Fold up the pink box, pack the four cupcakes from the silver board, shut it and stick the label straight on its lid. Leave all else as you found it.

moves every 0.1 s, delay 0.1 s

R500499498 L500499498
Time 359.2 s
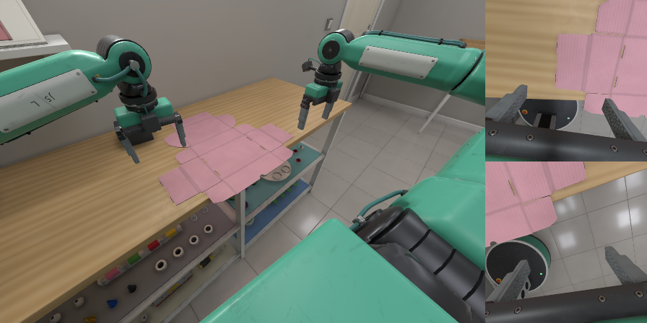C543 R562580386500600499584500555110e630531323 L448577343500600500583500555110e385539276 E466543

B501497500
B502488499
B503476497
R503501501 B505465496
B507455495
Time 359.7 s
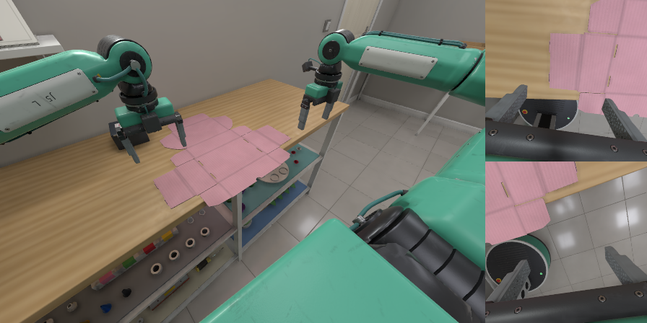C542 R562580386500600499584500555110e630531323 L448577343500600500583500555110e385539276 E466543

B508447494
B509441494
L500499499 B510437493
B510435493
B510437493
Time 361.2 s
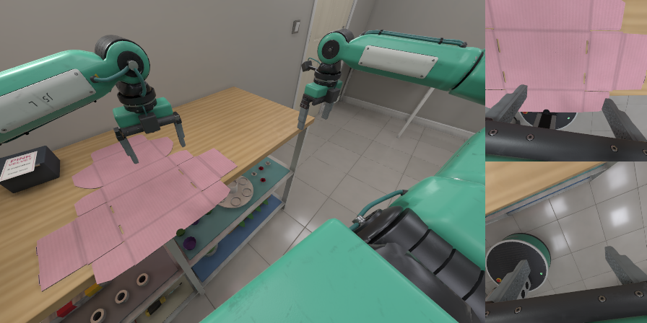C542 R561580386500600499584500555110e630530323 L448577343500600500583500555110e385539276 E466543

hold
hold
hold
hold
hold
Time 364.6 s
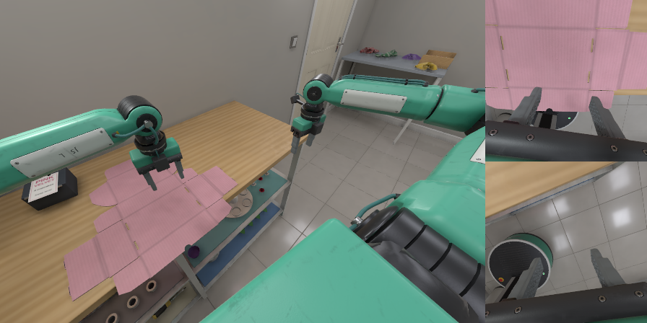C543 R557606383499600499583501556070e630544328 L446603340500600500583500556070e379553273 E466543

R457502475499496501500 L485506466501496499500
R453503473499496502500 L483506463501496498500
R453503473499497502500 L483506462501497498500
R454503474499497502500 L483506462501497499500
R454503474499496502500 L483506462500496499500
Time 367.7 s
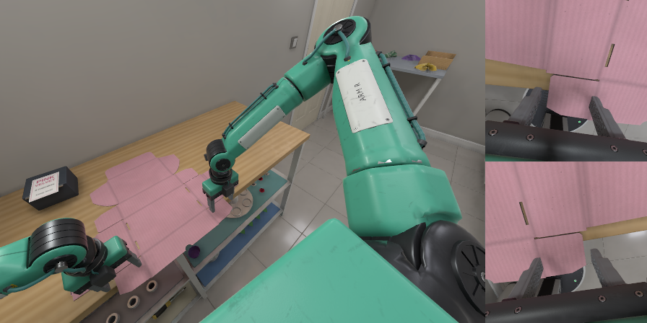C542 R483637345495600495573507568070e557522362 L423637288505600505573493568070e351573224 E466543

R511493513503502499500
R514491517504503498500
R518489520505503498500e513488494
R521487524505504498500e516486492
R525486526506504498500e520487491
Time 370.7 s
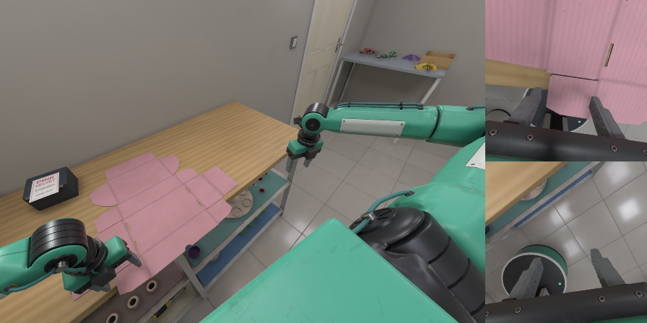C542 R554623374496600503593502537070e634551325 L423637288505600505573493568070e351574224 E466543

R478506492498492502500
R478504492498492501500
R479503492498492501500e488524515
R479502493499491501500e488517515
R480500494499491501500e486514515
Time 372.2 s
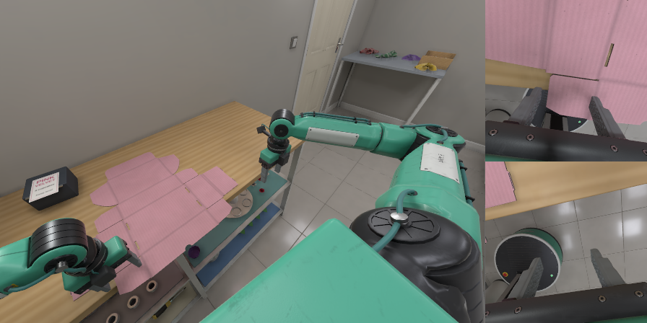C542 R529626367495600495574507567070e620572341 L423637288505600505573493568070e351574224 E466543

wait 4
R499499498
hold
hold
R500498499
hold
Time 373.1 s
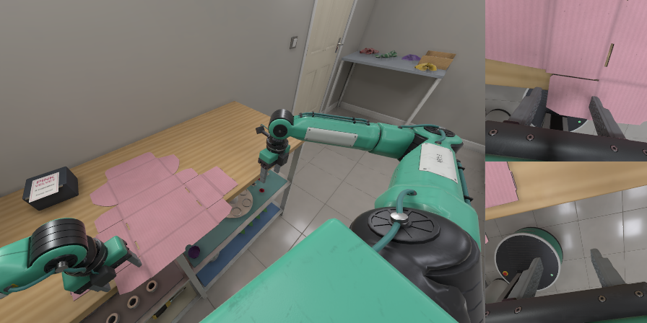C542 R528626367495600495573507568070e619572342 L423637288505600505573493568070e351574224 E466543

hold
R493500495
R484501491
R472502486e478513517
R464503483501500500500
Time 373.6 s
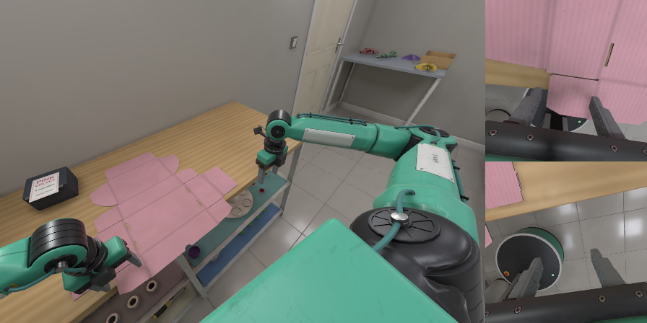C542 R525627365495600495573507568070e617574343 L423637288505600505573493568070e351574224 E466543

R456503479
R451504476
R449507475
R450510475
R456513477
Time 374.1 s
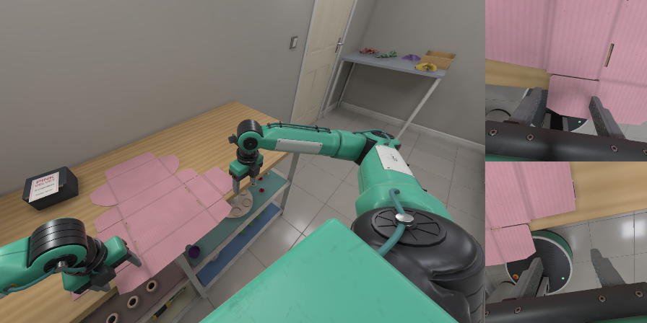C543 R504629356495600496573506568070e596585355 L423637288505600505573493568070e351573224 E466543

R462515481
R473516486
R481515489500500501500
R490510493
hold
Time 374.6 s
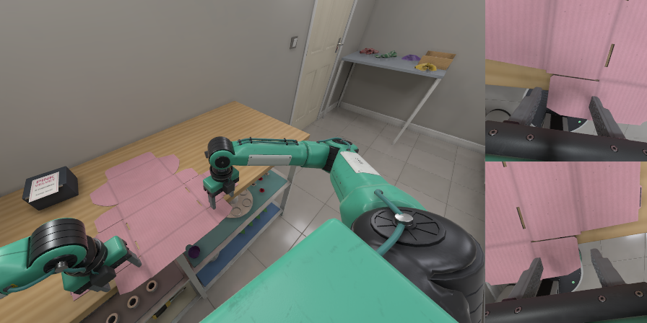C543 R484638346496600496573506568070e577595359 L423637288505600505573493568070e351573224 E466543

hold
hold
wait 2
R501499500
hold
hold
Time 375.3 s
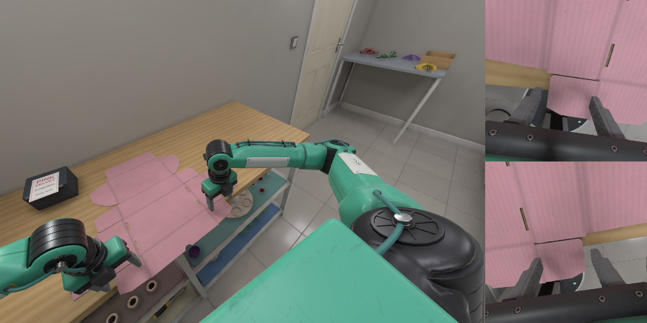C542 R483639345495600496573506568070e576596359 L423637288505600505573493568070e351573224 E466543

hold
R501502497 L500503500
R502505496500501500500 L500507501
R502510496 L500512501
R500513498e501502499 L501514500
R498509497 L503509501
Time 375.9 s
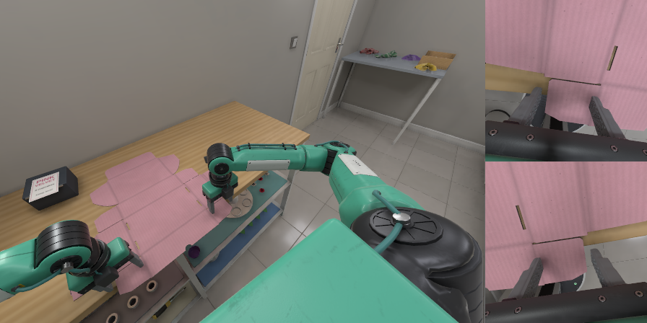C542 R483642344495600496573506568070e577597359 L423641289505600505573493568070e351575224 E466543

R496503496 L505507503
R495501495 L506506504
R496500496 L507505505
R499497498 L507502505
R500494500 L507498504
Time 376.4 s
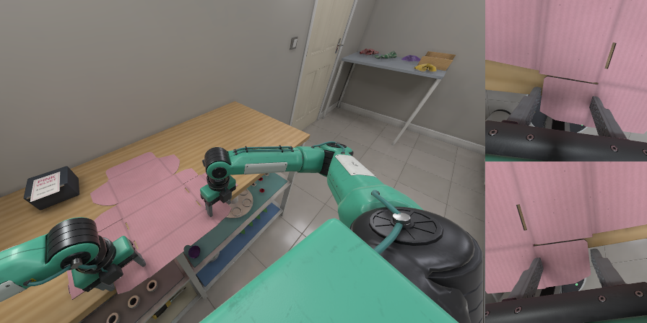C542 R481644343495600496573506568070e575598360 L423642290503600503573496568072e353576228 E466543

R501489500 L506493503e499497498
R500485497 L504487502e499492499
R497482495 L504482503
R495480493 L506480504
R492480491 L509480507
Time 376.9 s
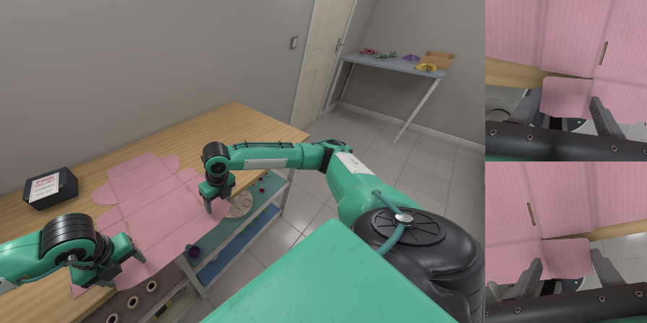C542 R481637343496600496574506567071e574596360 L425637291504600504573494568071e352573228 E466543

R491481490 L511480509
R489483488 L513482511
R489486488 L512485511
R499490498498499503500 L503489502503500498500
R510494508497499504500 L492494491504500496500
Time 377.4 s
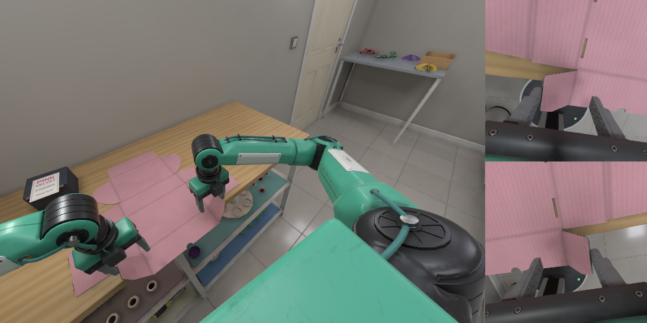C543 R476629338496600496573506568070e567594362 L429628295505600504573494568070e354569235 E466543

R516505513496500505500 L486505484505500495500
R515517512495500505500 L486517484505500495500
R509526508496500503500 L490526490503500496500
R502527502498500502500 L497528497502500498500
R497519497 L504519503
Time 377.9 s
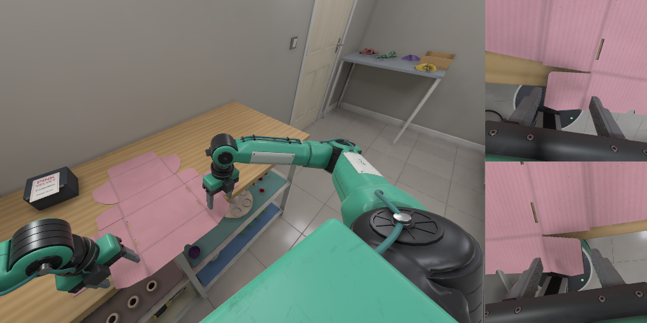C542 R482636344488599489572516567070e579595359 L423635290512599511572483567070e350573220 E466543

R494506493499500501500 L508506506501500499500
R492490490498500503500 L510491508502500498500
R490480489496500505495 L510480509504500496495e500493505
R489477488494500506500 L512476511507500494500e499492501
R487479487493500508490 L514479512508499492490
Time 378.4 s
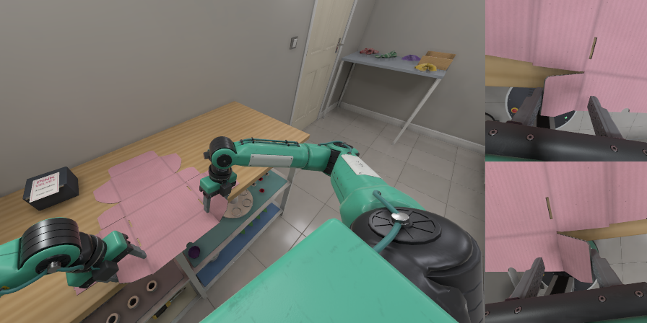C542 R478634340483597484571523566065e578597358 L428633293517597515571477566065e351575222 E466543

R487483486492500509500 L514483512509500490500
R487487485490500510490 L515487512510500489489
R487493486489499511500 L514493512511500489500
R487498487489500512489 L514499511511500489490
R487504487490500512500 L513504511511500489500
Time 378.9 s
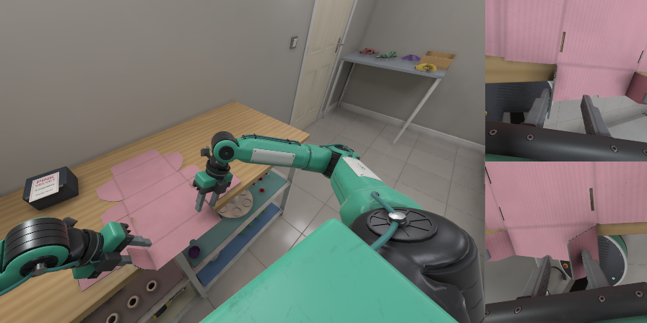C542 R472627334468590470566543561046e579599357 L434627299532590530566456561045e350576218 E466543

R487509487491500511491 L513509511510500489491
R488514488493500508500 L513515511507500492500
R489518489495500504494e498512494 L512518510504500495494
R492520491500500500500 L510522508499500500500
R494519495504500496500 L509530507496500504500
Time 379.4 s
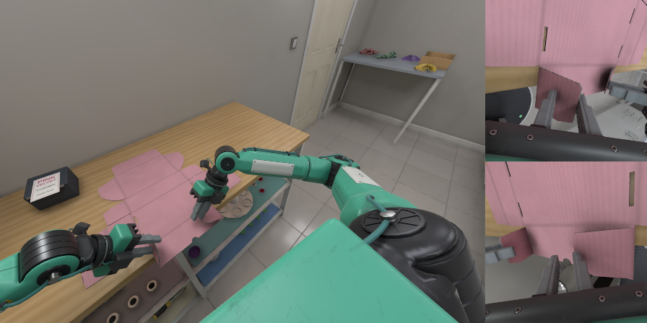C542 R464635328455579458558562553020e581607354 L440630306545578543558438553029e351585216 E466543

R496513499 L508531506496500503500
R499502503501500498500 L505527504
R506485509502500498500 L499512498498500498500
R513470515504500497500 L491495491497500500500
R519463517506500495500 L484482483494500504500
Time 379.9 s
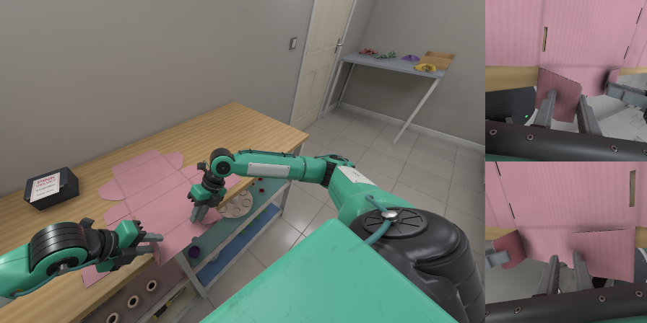C542 R465635329459583462561555557020e577607354 L440630306541583538561444556027e352584220 E466543

R522466516507500492500 L481476480493499507500e493473492
R522473516508500491500 L481475479493500509500
R517481518508500492540 L479480483493500509540
R499490531506500493540 L469489502493500507540
R481498544504500494540 L456496521494500506540
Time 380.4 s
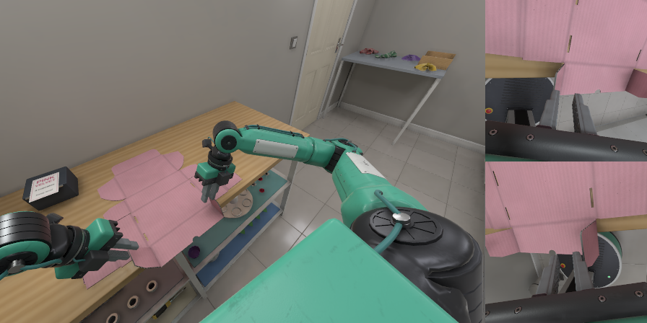C542 R474621337470591473567541562020e580595359 L431620297530591529567458562020e349572216 E466543

R471504551505500494540 L450504531494500506529
R469508551507500493540 L450508532493500507500
R470511549509500492540 L452512531492500509500e504493524
R471515548510501491533 L453515531492500510500
R472520545509501491500e456493504 L457519530492500510500
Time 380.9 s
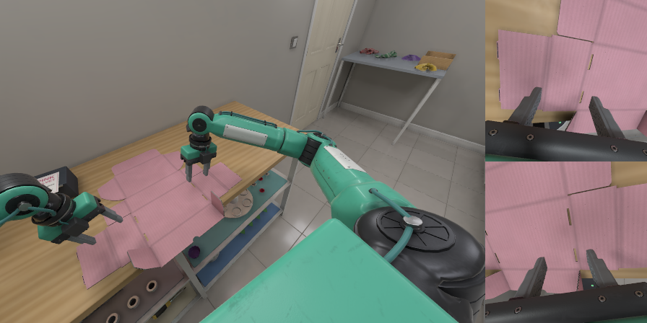C543 R460624365484597484571523566068e561592364 L404623314517597515571477566070e350568222 E466543

R473524541508500493500e458493502 L462524528493500508500
R477527532506500495500 L470527523495500507500
R482528523505500497500 L478528517497500505500
R488525513503500498500 L487525511499500503500
R494521506502500499500 L494520506500500502500
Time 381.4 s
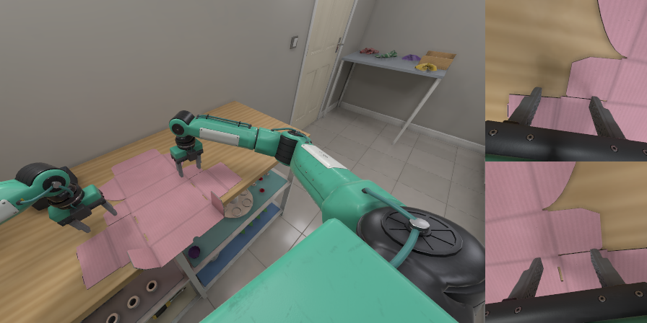C543 R448637383495600494573508568070e542590364 L387637326507600505573492568070e355570235 E466543

R497513502 L499511502
L500503500500500501500
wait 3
R501499499
hold
L502499499
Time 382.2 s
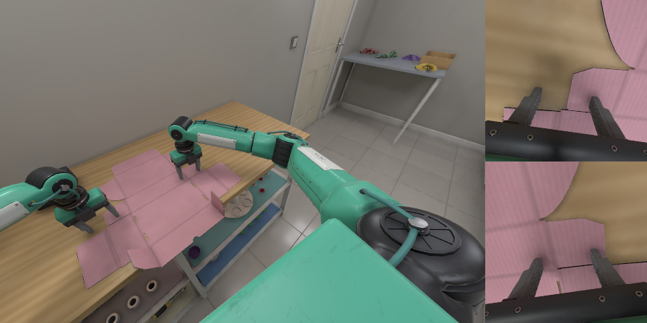C543 R447642384495600495573507568070e539592363 L386641328505600505573493568070e356573237 E466543

hold
hold
hold
R500503499 L500503500
R500506499 L501506500
R500506499 L501507500
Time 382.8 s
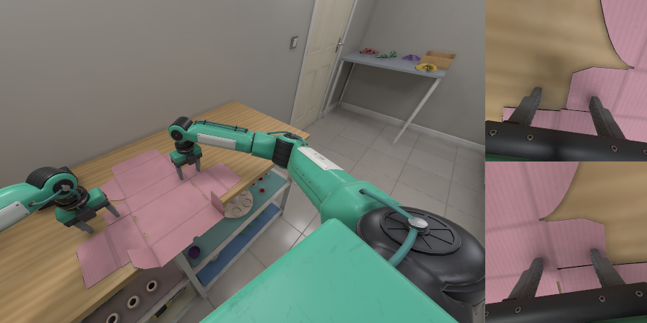C542 R447642384495600496573507568070e539592363 L386641328505600505573493568070e355573237 E466543

hold
hold
R501498500 L501500501
R502491503 L503493503
R504485507 L505487507
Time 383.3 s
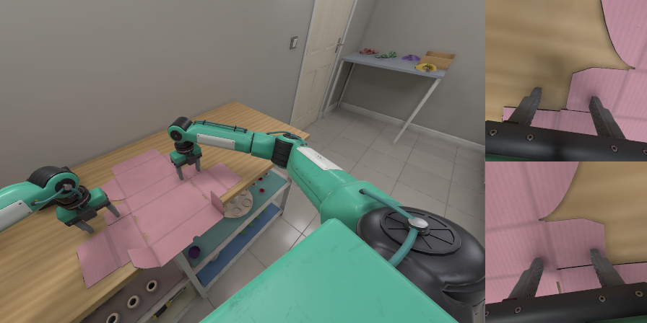C542 R447642385496600496573506568070e539592363 L386641328504600504573494568070e356573238 E466543

R507483510 L508485508501499499500
R508489511 L509489509
R506496512500499500500 L508495510
R504504509 L505503508
R502508504 L504508504
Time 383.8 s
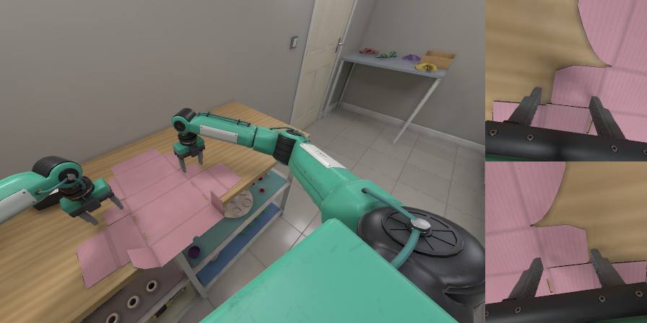C543 R450637390495600495573507568070e540589364 L390636333505600505572493569070e357571242 E466543

R501506501 L502506501
hold
hold
L501500499
hold
hold
